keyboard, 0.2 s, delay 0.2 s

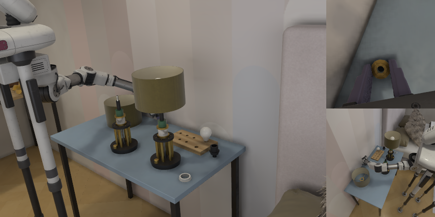R -67 784 1820, 37 93 -6, -16 0 -99, 27. Base. Camera 802, -3 35 94, 100 8 0

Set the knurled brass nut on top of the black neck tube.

> a5 r29 s18 e8 j1 x27
